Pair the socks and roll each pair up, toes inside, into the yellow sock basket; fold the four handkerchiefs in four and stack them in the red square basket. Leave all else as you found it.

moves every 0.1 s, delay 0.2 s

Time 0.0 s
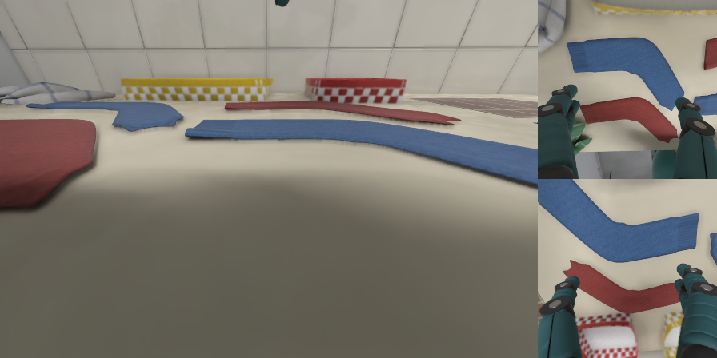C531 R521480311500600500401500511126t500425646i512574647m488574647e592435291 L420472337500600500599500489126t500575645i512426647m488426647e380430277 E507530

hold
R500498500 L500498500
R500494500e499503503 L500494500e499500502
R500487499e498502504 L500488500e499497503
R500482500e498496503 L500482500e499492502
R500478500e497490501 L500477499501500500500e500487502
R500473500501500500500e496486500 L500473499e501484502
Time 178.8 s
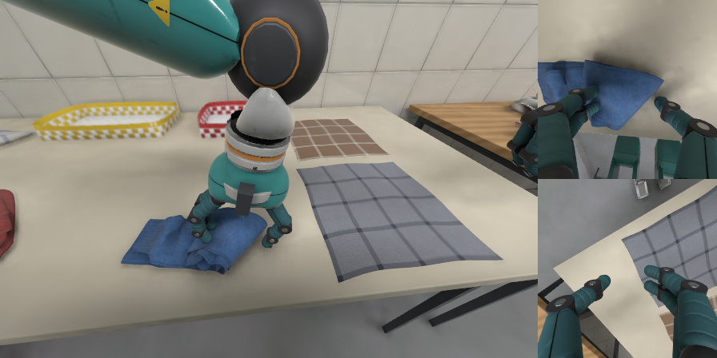C540 R589532295500600500406500533045t500468646i512530647m488530647e636460238 L489563291479598501598521493074t500546646i512455647m488455647e432478289 E500540

L499501501t500496500i500503500m500503500
L498500501500500502500t500497500i500503500m500503500
L498500500500500503500t500498500i500502500m500502500
L498500500501500503500t500493500i500506500m500506500
L497501501501500504500t500495500i500505500m500505500
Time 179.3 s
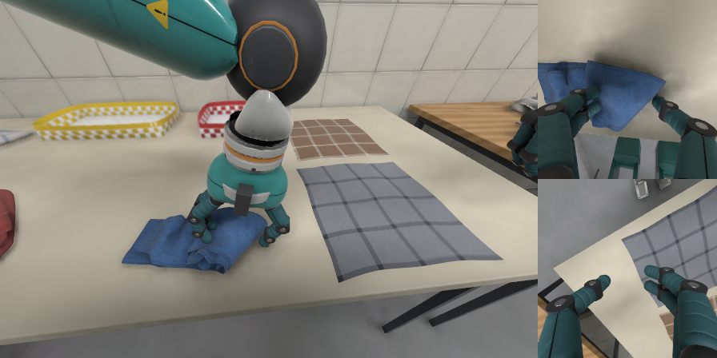C540 R589532295500600500406500533045t500469646i512530647m488530647e636460238 L488563291478598502597522494068t500542646i512457646m488457647e432478289 E500540

L498501501500500504500t500495500i500505500m500505500
L498500501500500503500t500497500i500505500m500505500
L498500500500500503500t500495499i500503500m500503500
L498500501500500503500t500489498i500508499m500508499
L498500501500500503500t500483496i500512498m500512498
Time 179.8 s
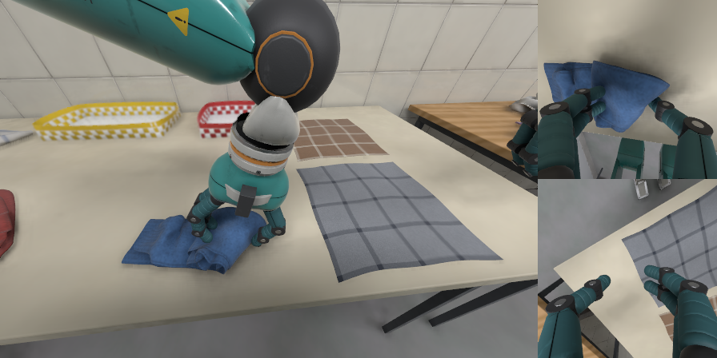C540 R589532295500600500406500533045t500468646i512530647m488530647e636460238 L487563291472596502596528494056t500536646i512464647m488463647e435478289 E500540

L497500501501500504500t500485497i500513498m500513498
L497501500501500504500t500487497i500512498m500512498
L498501500500500503500t500491498i500510498m500510498
L498500500500500503500t500493499i500508499m500509499
L498500501500500504500i500506500
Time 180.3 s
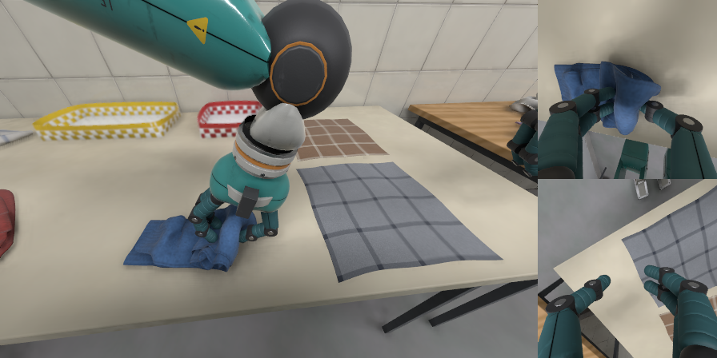C540 R589532295500600500406500533045t500468646i512530647m488530647e636460238 L485563291466594503594534494023t500517642i512477644m488477645e437478290 E500540

L498501501500500504500t500496500i500505500m500505500
L498501500500500503500m500504500
L498500500500500503500t500499501i500502500m500502500
Lt500501502i500500501m500501501
Lt500502502m500500501
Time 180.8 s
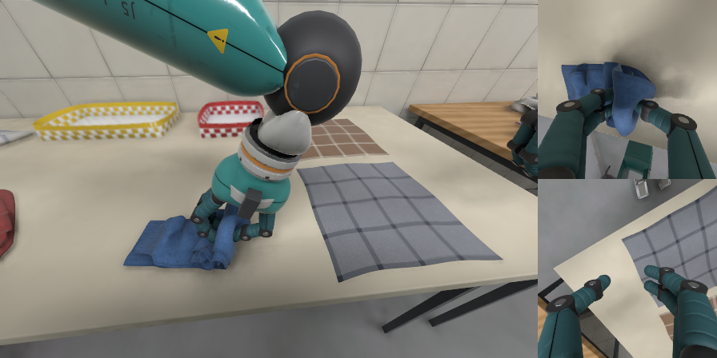C540 R589532295500600500406500533045t500468646i512530647m488530647e636460238 L484563291460592503591540494013t500513642i512483644m488483645e440478290 E500540

Lt500502502i500500501m500500501
hold
Lt500501501
Lt500499500i500502500m500502500
Lt500493498i500506499m500506499
Lt500488495i500510497m500510497
Lt500488495i500511497m500511497
Lt500489496i500510497m500510497
Lt500490496
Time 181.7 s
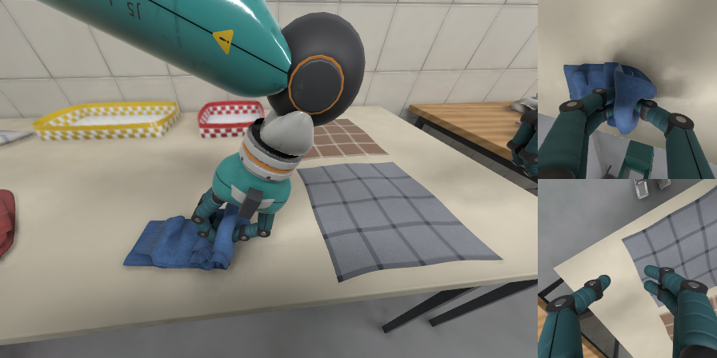C540 R589532295500600500406500533045t500468646i512530647m488530647e636460238 L484563292459591503591541494010t500512644i512485646m488484646e441478290 E500540

Li500509497m500509497
Lt500489496
hold
hold
Lt500489495i500510497m500510497
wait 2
L497496500500500492500i500511496
L495492500499500484500t500488495
L493489501499500481500
L494489500499500481500m500510496
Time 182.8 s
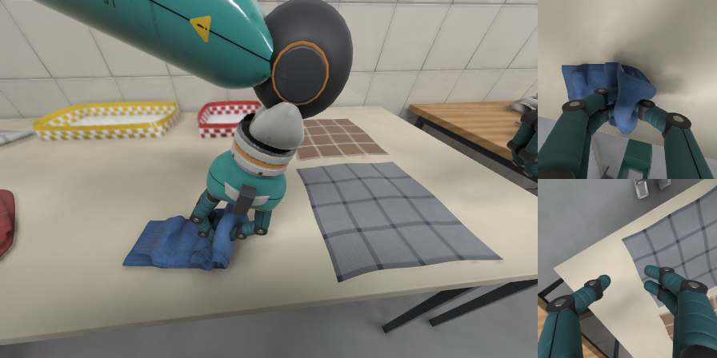C540 R589532295500600500406500533045t500469646i512530647m488530647e635460238 L483562292466594503594534494007t500510644i512487646m488487646e438477290 E500540

L494490500498500481500
L494491501498501481500
L492492501498500481500t500487494
L490493501498500482500
L488495501499500482500
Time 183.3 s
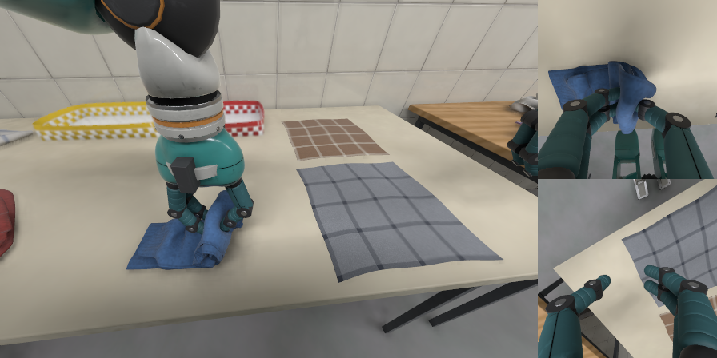C540 R589532295500600500406500533045t500468646i512530647m488530647e636460238 L481556292500600501600500493007t500511645i512487646m488488645e413474285 E500540

L488496501499500482500
L488496501498500482500
L488496502498500482500
L488497501499500482500
L488499501499500483500
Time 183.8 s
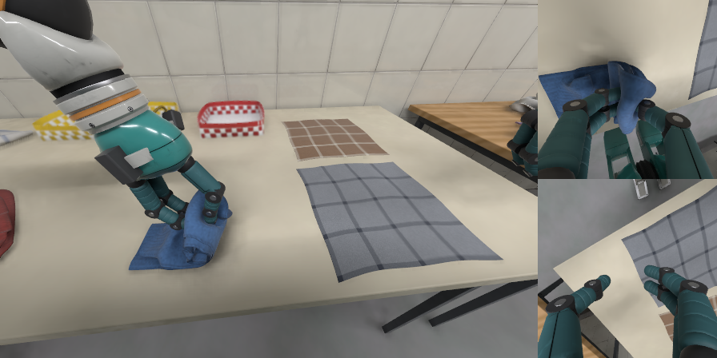C540 R589532295500600500406500533045t500468646i512530647m488530647e636460238 L475553292533594498594467494006t500511645i512487645m488488645e391475272 E500540

L489501501499500484500
L490504502499500485500
L489506502499500486500
L490507501499500487500e489510483
L490508501499500487500
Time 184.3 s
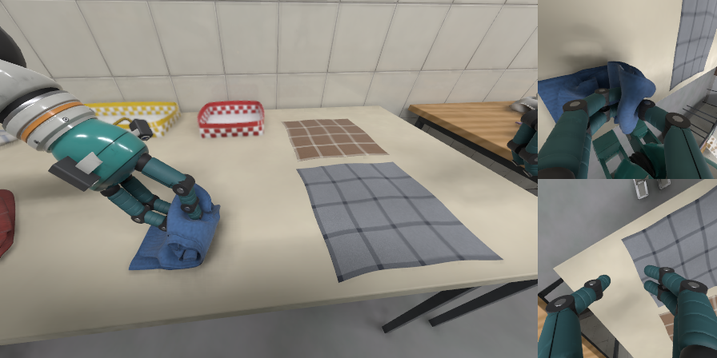C540 R589532295500600500406500533045t500468646i512530647m488530647e636460238 L470554293559581496581441494006t500511645i512488645m488488645e378479259 E500540

L490508501499500487500
L489507501499500487500
L490507501500500486500
L490508501500500486500
L491508501499500488500
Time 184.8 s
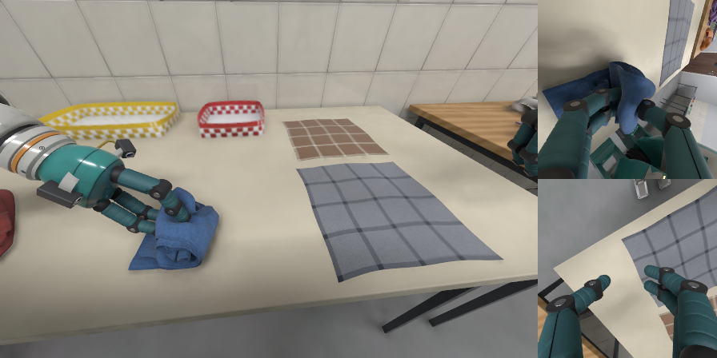C540 R589531295500600500406500533045t500468646i512530647m488530647e636460238 L465557293576565495565424496006t500511645i512488645m488489645e373487249 E500540

L494504501500500492500
hold
hold
hold
L498503500
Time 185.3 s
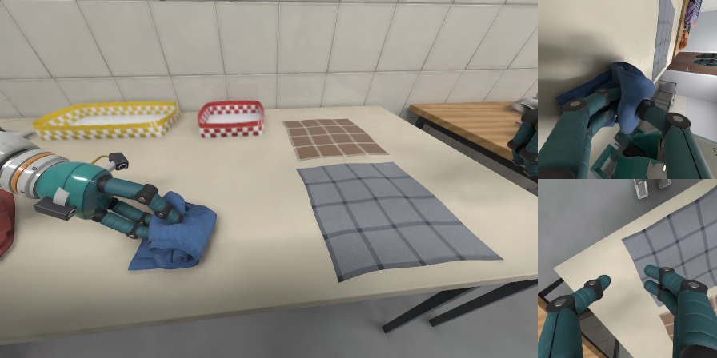C540 R589531295500600500406500533045t500469646i512530647m488530647e636460238 L462559294585553495553415496006t500511645i512488645m488489645e373495243 E500540

L496504499
L495504499
L496504500500500501500
L497503500500500504500
L497500500500500507500t500488494i500509497
L496499500501500510500t500489495i500508498m500507498
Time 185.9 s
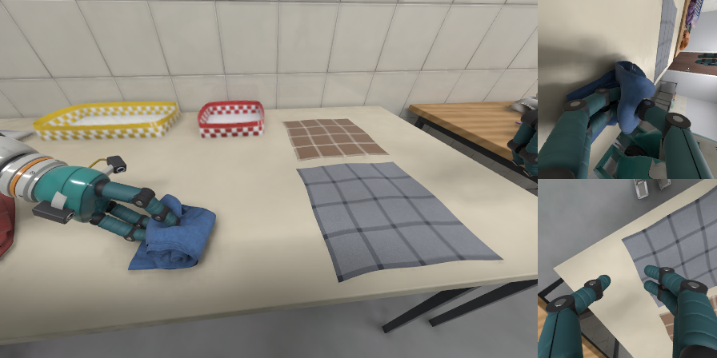C540 R589531295500600500406500533045t500468646i512530647m488530647e636460238 L460561293584553495553415496006t500511645i512488645m488489645e373496243 E500540

L496499501501500512500t500490495i500507498m500506498
L497499500501500511500t500493497i500505499m500504499
L498499500500500510500t500500499i500499500m500499500
L497500500500500509500t500505500i500497500m500496501
L497500500501500509500t500506500i500495500m500495501
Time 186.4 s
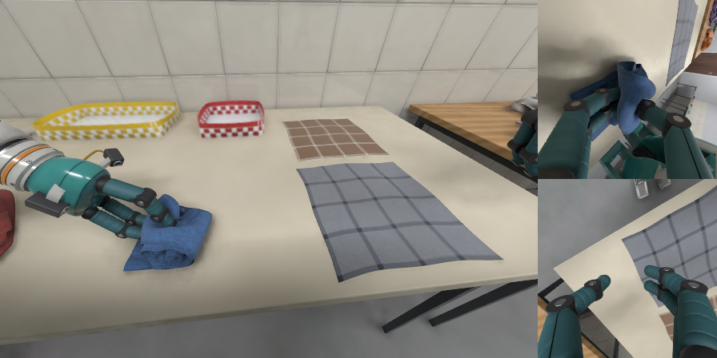C540 R589532295500600500406500533045t500468646i512530647m488530647e636460238 L458561294574567496567426495007t500512645i512488646m488488645e372488246 E500540

L497499500501500510500t500507501i500495501m500494501
L497499501501500510500t500507501i500495501m500495501
L497500500500500510500t500506500m500496500
L498500499500500510500t500505500i500496500m500496500
L498499500501500510500t500502500e505488510
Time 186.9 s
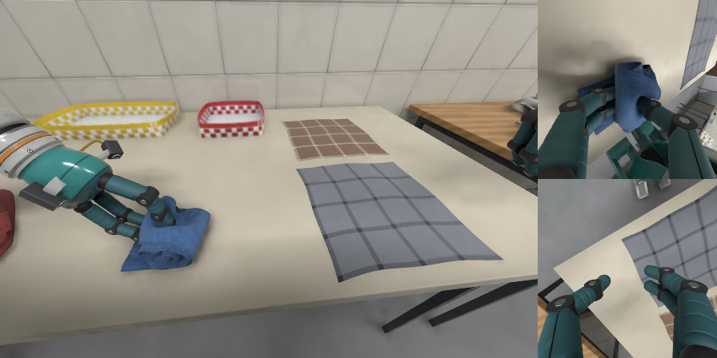C540 R589531295500600500406500533045t500469646i512530647m488530647e636460238 L456561294561579497579439495021t500520646i512482647m488482647e372481250 E500540

L498499500501500509500t500502500i500495500m500496500
L497500500500500509500t500501500
L497501500500501510500t500503500i500496500m500496500
L497500501501501510500i500497500
L498499500501500510500t500503500i500496500m500496500
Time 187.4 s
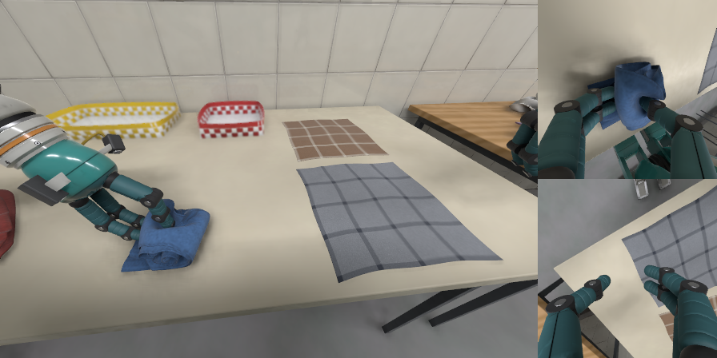C540 R589532295500600500406500533045t500469646i512530647m488530647e636460238 L454561294546589498588454494032t500525646i512477647m488477647e375476255 E500540

L498500499500500510500t500503500m500497500
L498499500500500510500t500504500i500496500m500496500
L500493500501500509500t500507499i500495500m500495500
L503485499501500509500t500505499i500496500
L506479499500500511500t500509499i500493500m500493500
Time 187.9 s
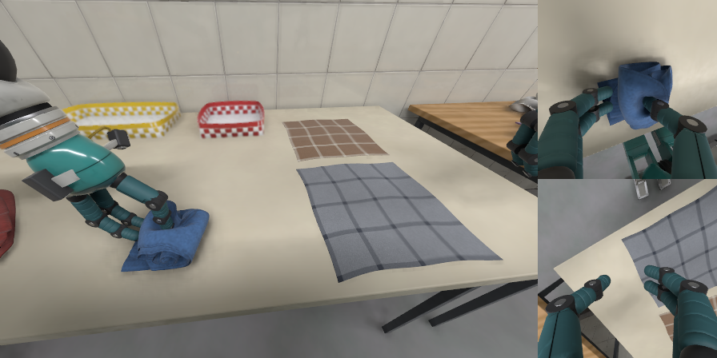C540 R589532295500600500406500533045t500469646i512530647m488530647e636460238 L453561294530596498595470494041t500530646i512472647m488472647e378474259 E500540

L508475499500500512500t500503500i500495500m500495500
L508474499501500513500t500506501i500491500m500491500
L507474499501500513500t500502501i500495500m500495500
L506477498501500511500t500507500i500491500m500491500
L505482498500500509500
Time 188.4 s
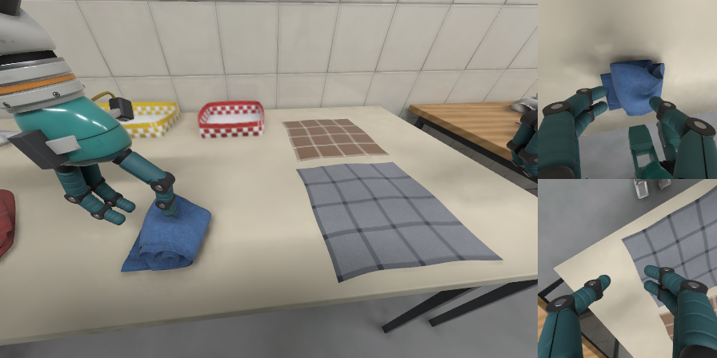C540 R589532295500600500406500533045t500468646i512530647m488530647e636460238 L455550293510600500599490494058t500539645i512464647m488464647e384468267 E500540

L502490499500500506500
hold
L500500500
hold
hold
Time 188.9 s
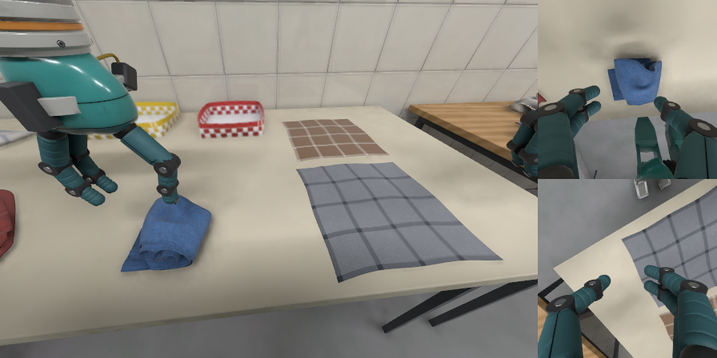C540 R589532295500600500406500533045t500469646i512530647m488530647e636460238 L457542293496600501600504494073t500546645i512455647m488456647e390464272 E500540

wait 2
B500501500
B500504500
B499508500
B499512500
B499515500
B498519500
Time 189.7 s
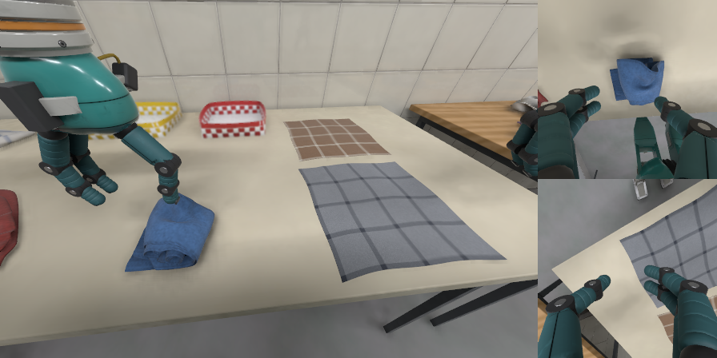C540 R588532295500600500406500533045t500468646i512530647m488530647e635460238 L456542293496600501600504494073t500546645i512455647m488455647e390464272 E500540

B498522500
B498525500
B498527500
B497530500
B497532501
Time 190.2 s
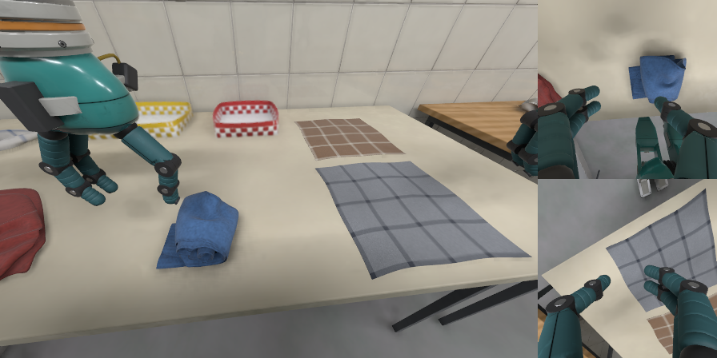C540 R586529295500600500405500532045t500468646i512530647m488530647e634457239 L454540293496600501600504494073t500546645i512455647m488455647e389462272 E500540

B497534501
B497535500
B496537500
B496538500
B497539500
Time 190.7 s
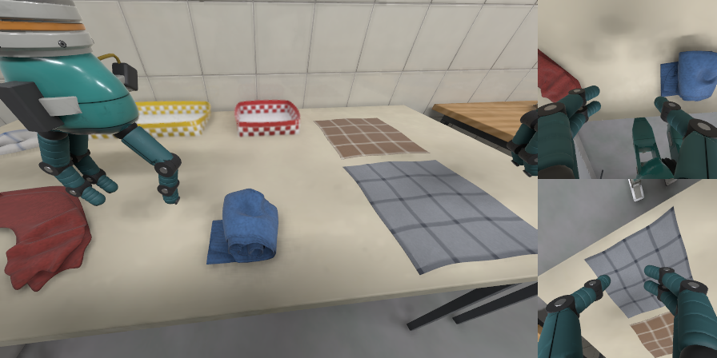C540 R587530294500600500405500532045t500468646i512530647m488530647e636458238 L455541291496600501600504495073t500546645i512455647m488455647e391463270 E500540

B497539500
L500500501 B496539500
B496539500
B497539500
B497538501
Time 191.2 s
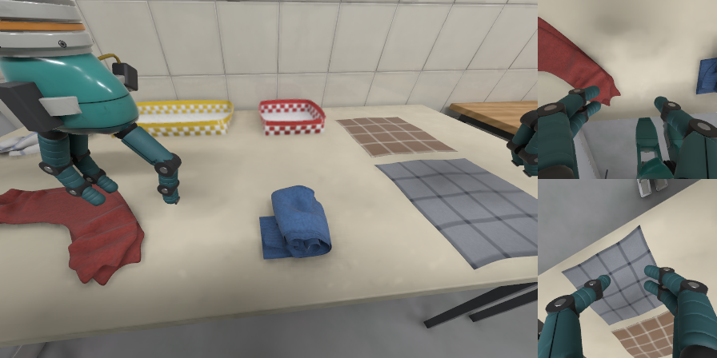C540 R585531293500600500406500534045t500468646i512530647m488530647e634459236 L454541292496600501600504493073t500546645i512455647m488455647e389463272 E500540

B497536501
B497534500
B497533500
B497531500
B497528500
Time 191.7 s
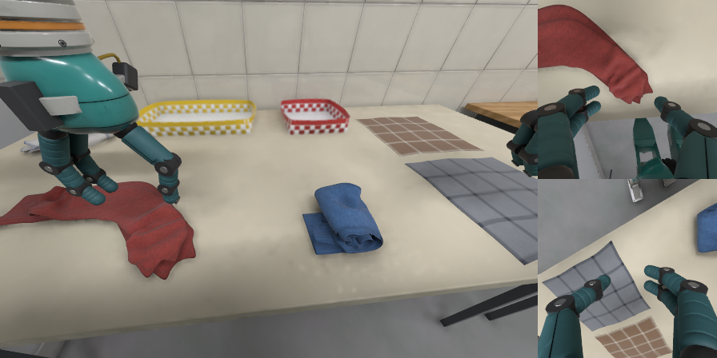C540 R586531295500600500405500533045t500468646i512530647m488530647e635460239 L454542293496600501600504494073t500546645i512455647m488455647e390464272 E500540

B498525500
B498523500
B498520500
B498516500
B499512500
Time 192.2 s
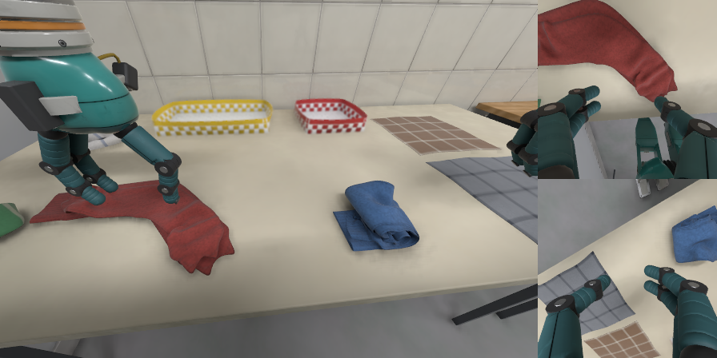C540 R587526292500600500406500533045t500468646i512530647m488530647e635454235 L456537291496600501600504493073t500546645i512455647m488455647e390459271 E500540

B500509500
B500506500
hold
hold
hold
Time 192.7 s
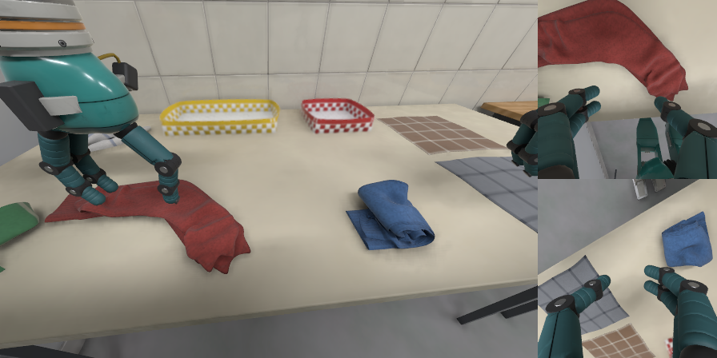C540 R587530294500600500405500532045t500469646i512530647m488530647e634458238 L455540291496600501600504495073t500546645i512455647m488455647e389462270 E500540

hold
hold
L501501500500501500500t500499500i500501500m500501500
L509504497500506500500
L518508495500511500500i500500499m500500499
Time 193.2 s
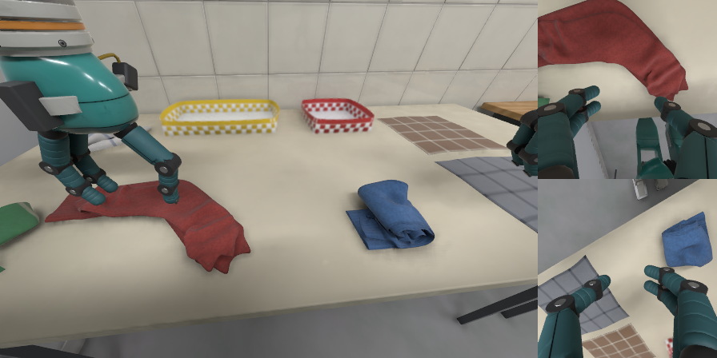C540 R587530294500600500405500532045t500468646i512530647m488530647e634458238 L455540291496600501600504494073t500546645i512455647m488455647e389462270 E500540

L523509494500514500500t500496500i500503500m500503500
L523509494500515500500t500498500i500502500m500502500
L522510493500515500500t500495500i500504500m500504500
L522510493500515500500t500499500i500501500m500501500
L523510494500514500500i500501500
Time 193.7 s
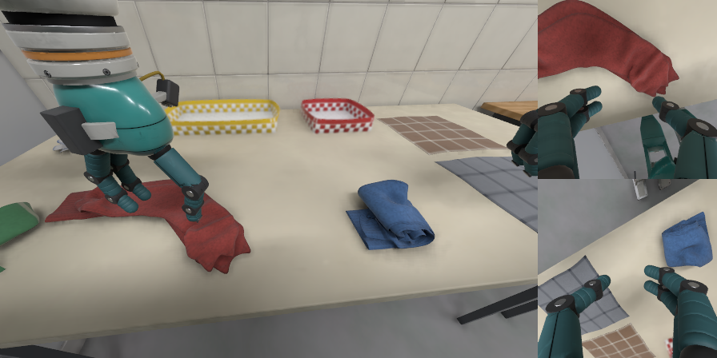C540 R587530294500600500405500532045t500468646i512530647m488530647e634458238 L465544288496600501596504473068t500543645i512458647m488458647e396466275 E500540

L523509495500514500500t500499500m500501500
L523509494500515500500t500500501i500501500
L522510493500515500500t500499500
L520510494500514500500t500496500i500503500m500503500
L517510495500513500500t500500499i500501500m500501500
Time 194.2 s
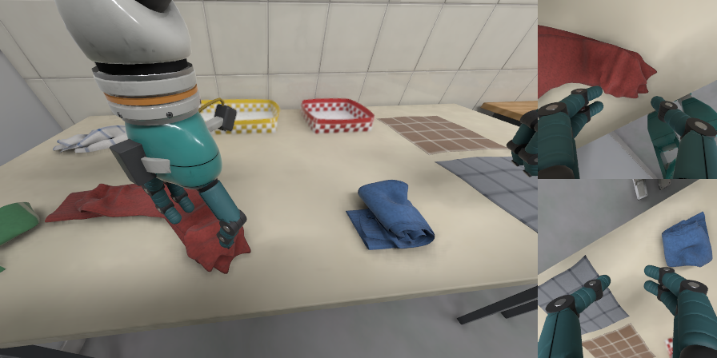C540 R587530294500600500405500532045t500469646i512530647m488530647e634458238 L478549285496600502585504447065t500541646i512459647m488459646e407471281 E500540

L513511496499508499500t500501500i500501500m500501500
L508513497498503497500t500501500
L504513498498501497500
L502513498498500497500t500499500i500501500m500501500
L502513499498500497500
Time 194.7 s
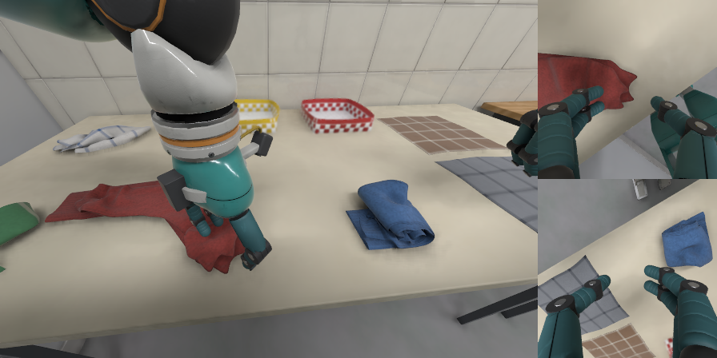C540 R587530294500600500405500532045t500468646i512530647m488530647e634458238 L485556283499600501576501435063t500540645i512460647m488461646e414475283 E500540

L502513499498500497500
L501508499
hold
hold
hold
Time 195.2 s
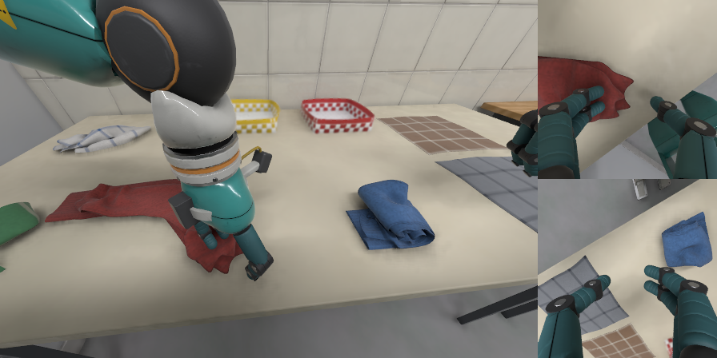C540 R587529294500600500405500532045t500469646i512530647m488530647e634458238 L486561282503600498576496435062t500540645i512461647m488461647e413480282 E500540

L500501500
hold
L500502500
hold
L500502500
hold
L500502500
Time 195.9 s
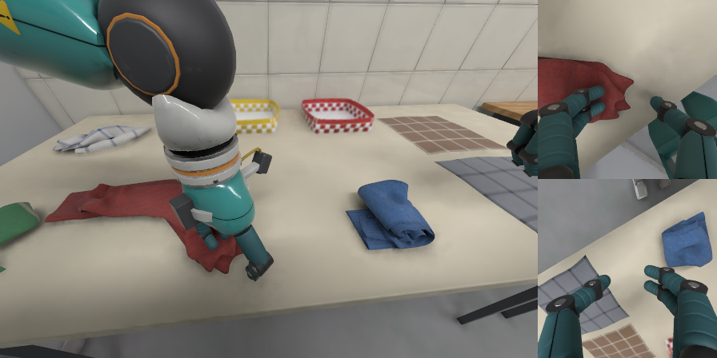C540 R587530294500600500405500532045t500468646i512530647m488530647e634458238 L486562283503600498576496435062t500540645i512461647m488461646e413480282 E500540

hold
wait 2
L500501500
L501501499499499500500
L503501497
L507502494
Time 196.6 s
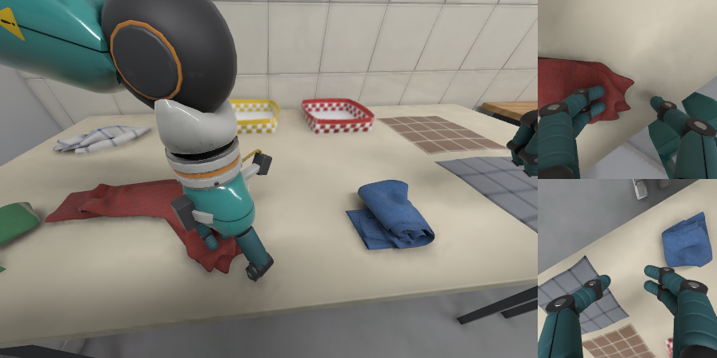C540 R587530294500600500405500532045t500468646i512530647m488530647e634458238 L486562283503600498576497435062t500540645i512461647m488462646e414481282 E500540

L510501491
L511501489i500501500
L511501490
L511501491
L510501491
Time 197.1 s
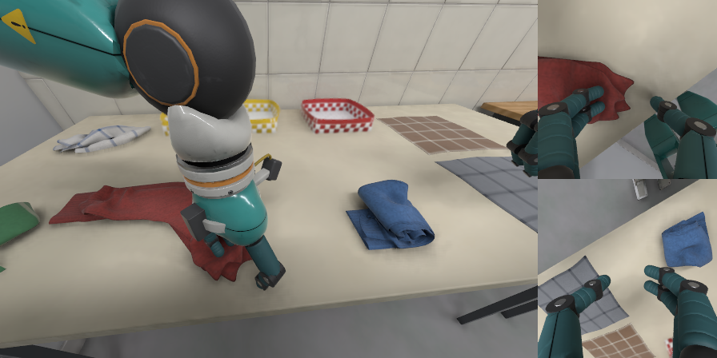C540 R587530294500600500405500532045t500468646i512530647m488530647e634458238 L489562279503600497576496436062t500540645i512461646m488461646e417482283 E500540

L510501490
L511501490
L511501490m500500501
L511501490
L511501491
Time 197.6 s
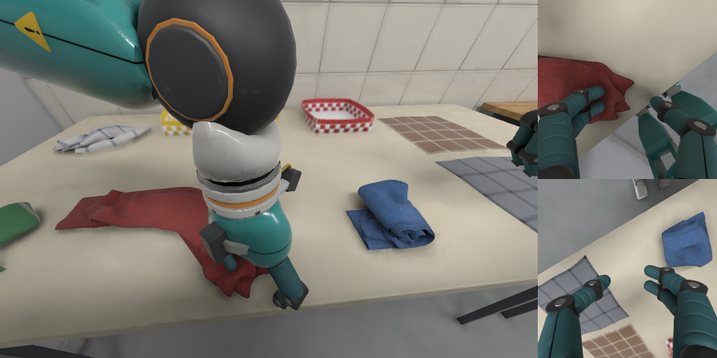C540 R587530294500600500405500532045t500468646i512530647m488530647e634458238 L495562275502600497576496436062t500540645i512461646m488461646e422484284 E500540

L511502491i500502500m500501500
L510501491i500502501m500502500
L509502491501500501500t500498500i500502500
L507504494505500505500t500499500i500501500m500502500
L505504495507500508500t500498500i500502500
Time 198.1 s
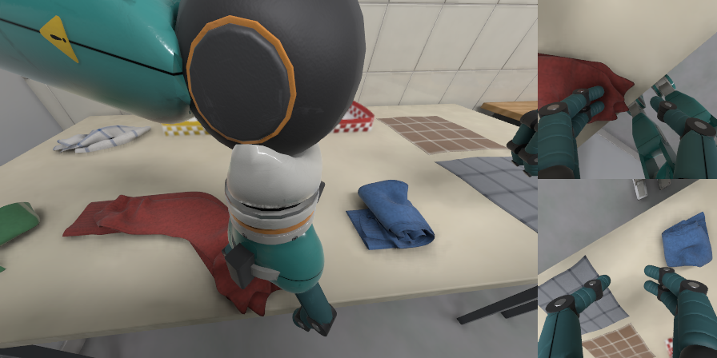C540 R587530294500600500405500532045t500468646i512530647m488530647e634458238 L500562270502600497576497436062t500540645i512461647m488461647e428486285 E500540

L505503496508500509500t500495499i500505499m500505499
L504503496508500509500t500498500i500502500m500502500
L504503497508500509500t500501500
L504503497509500510500t500501500m500501500
L504503497509500510500t500501500m500501500
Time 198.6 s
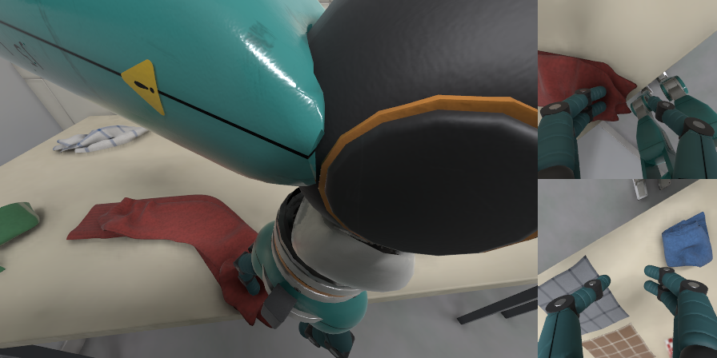C540 R587530294500600500405500532045t500468646i512530647m488530647e634458238 L503564268489599509576515436055t500536645i512464646m488464646e442486285 E500540

L503503497507500507500
L501502498503500503500
hold
hold
L500500500
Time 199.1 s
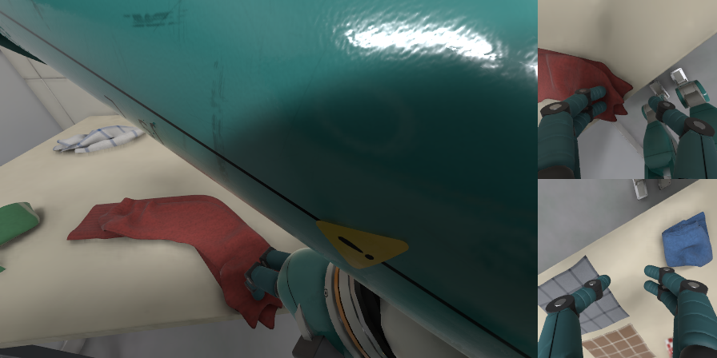C540 R587530294500600500405500532045t500468646i512530647m488530647e634458238 L504565267475595521572533439057t500537645i512464646m488464647e455486284 E500540

L500501500501501502500
L500503501503501504500
L500504501504501505500t500498500i500501500m500501500
L500502501504500504500t500493499i500505499m500505499
L500501500503500504500t500495500i500505500m500505500
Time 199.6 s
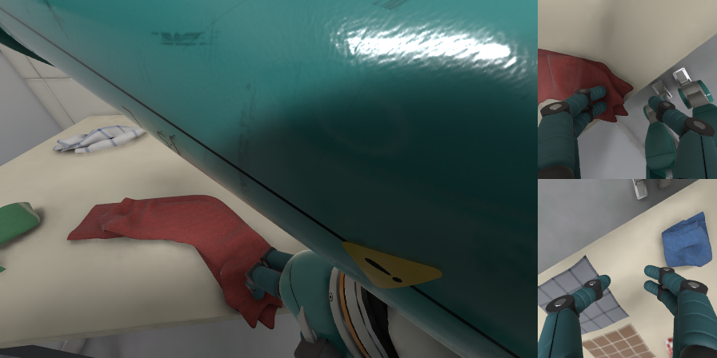C540 R587530294500600500405500532045t500469646i512530647m488530647e634458238 L504566267473593523571536439057t500537645i512464646m488464647e457486283 E500540

L499501501503500504500t500498500i500502500m500502500
L500501501503500503500t500495500i500505500m500505500
L500500501503500503500t500500501i500501500m500501500
L500500500503500504500t500496500i500504500m500504500
L501500498504500504500e515497496
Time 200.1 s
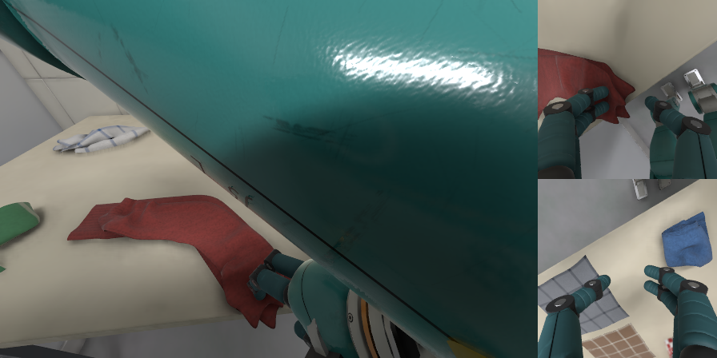C540 R587530294500600500405500532045t500469646i512530647m488530647e634458238 L504566267466590529568544442047t500532645i512468646m488468646e462487282 E500540

L502501498505500505500t500496500i500504500m500505500e519494495
L503501498505500505500t500499500i500501500m500501500e521494494
L502500498505500505500t500495499i500504499m500504499
L502500498504500505500t500498500i500503500m500503500e519495492
L502501498504500506500t500497500i500504500m500504500e521493491
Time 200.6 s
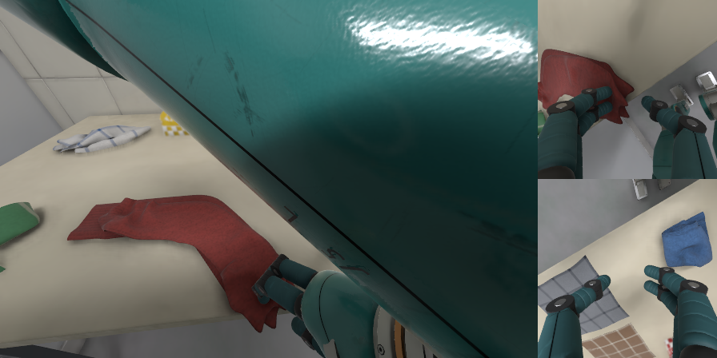C540 R587530294500600500405500532045t500468646i512530647m488530647e634458238 L504566267459584535564554445039t500528645i512472646m488472646e470485280 E500540

L503501498505500506500t500498501i500503501m500503501
L502501497505500505500t500497501i500504501m500504501e517499491
L502500498504500505500t500499500i500501500m500501500
L502501498504500505500t500494499i500505499m500505499
L502501498504500505500t500498500i500504500m500503500
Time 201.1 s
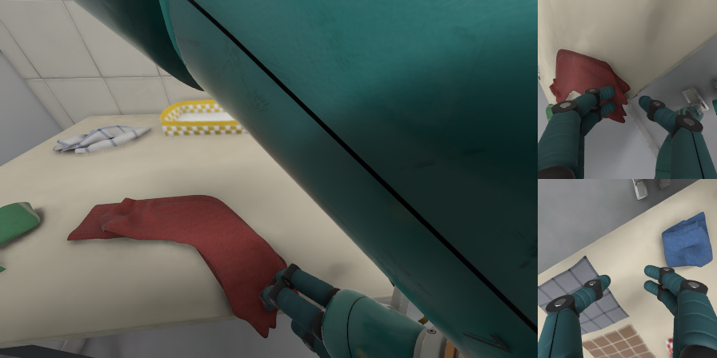C540 R587530294500600500405500532045t500468646i512530647m488530647e634458238 L505566266451576542558565450031t500524645i512476647m488477647e480483275 E500540

L503500498505500505500t500498499i500502499m500502499
L503501498505500505500t500494498i500505499m500506499
L502501498504500504500t500499500i500501500m500501500
Lt500495499i500505499m500504499
Lt500502502i500501501m500500501
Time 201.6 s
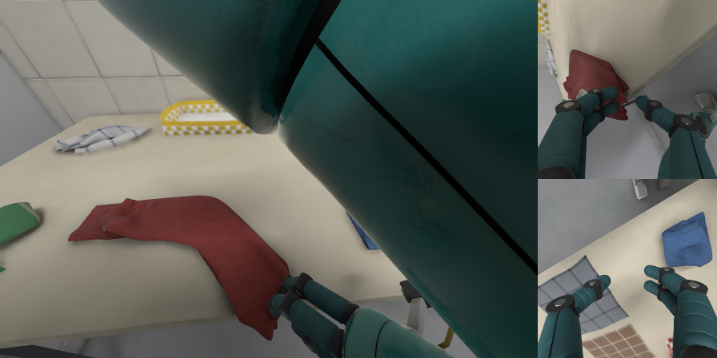C540 R587530294500600500405500532045t500468646i512530647m488530647e634458238 L506567265444567548551574456022t500519644i512480646m488481646e487486270 E500540

Lt500498500i500502500m500503500
Lt500502501i500499501m500498501
Lm500499500
hold
Lt500503500i500498500m500498500
L500498500t500504500i500496500m500497500
L500495500t500502500i500498500m500498500
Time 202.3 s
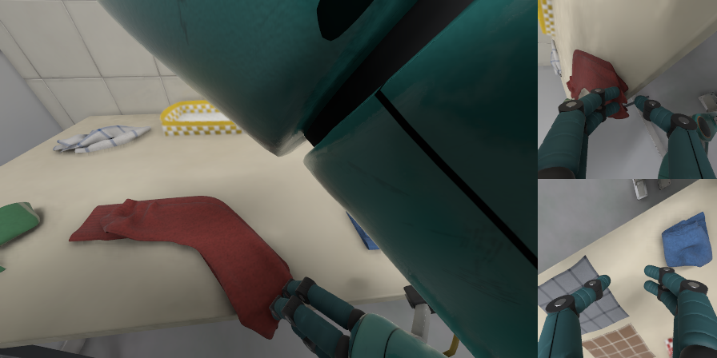C540 R587530294500600500405500532045t500468646i512530647m488530647e634458238 L507567265443566549550575457019t500518645i512482647m488482646e488486269 E500540

L499495501498500498500t500504500i500496500m500496500
L498498502496500496500t500502500i500499500m500498500
L497499502495500494500t500504500i500496500m500496500
L497499503494500493500t500502500i500498500m500498500
L497499503493500492500t500504500i500496500m500495500
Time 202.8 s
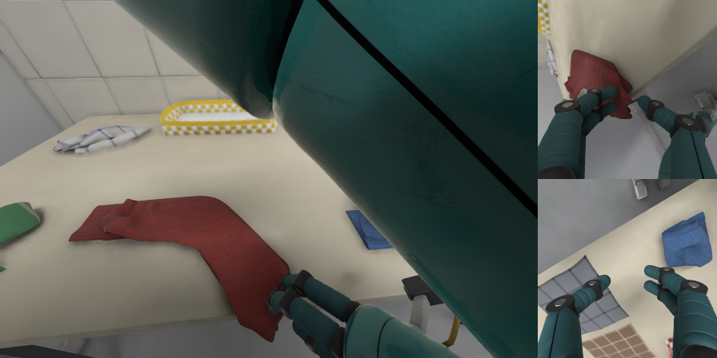C540 R587530294500600500405500532045t500468646i512530647m488530647e634458238 L506565265445570547553572455028t500523645i512478647m488478646e486484271 E500540

L497499503492500492500t500502500i500498500m500498500
L496499504492500492500t500504500i500496500m500495500
L496499504493500492500t500502500i500498500m500498500
L496499503494500493500t500504500i500496500m500496500
L497499502495500494500t500502500i500498500m500499500
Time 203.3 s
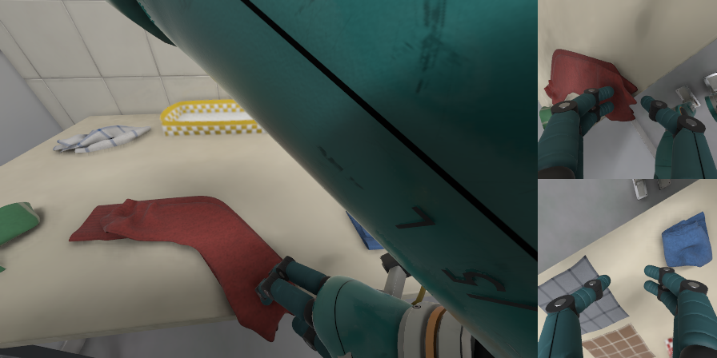C540 R587530294500600500405500532045t500469646i512530647m488530647e634458238 L505565267457582537562557446037t500528645i512473647m488473647e476480278 E500540

L498501501496500495500t500502500i500498500m500498500
L499503501497500497500
L499504501497500498500
L500504501498500498500
L500503500499500498500
